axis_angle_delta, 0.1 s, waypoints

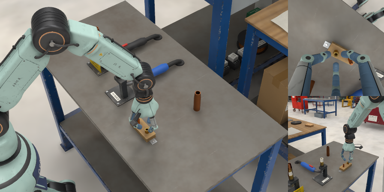R 467 14 860, 1 0 -100, -41 91 0, 32, tips 0 -24 146, 21 12 146, -21 12 147. Base. Camera 323 -964 2081, 10 67 -73, 98 -20 -5

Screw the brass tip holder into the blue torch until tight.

position: 0.0 0.2 -1.1; rotation: -0.12 -0.15 -0.98 0.7; gripper: 3.0; thumb: 0.0 0.2 0.0; index: -0.2 -0.1 0.0; middle: 0.2 -0.1 0.0
base: 0.0 0.0 0.0
